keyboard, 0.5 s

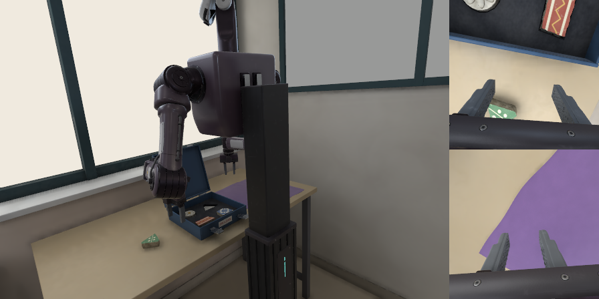R -3 504 1489, 0 100 0, 100 0 -6, 41. L -246 514 979, 1 100 1, 74 0 -67, 79. Base. Camera 612, -2 23 97, 100 7 0

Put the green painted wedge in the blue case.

L> a86 f6 s44 q5 z12
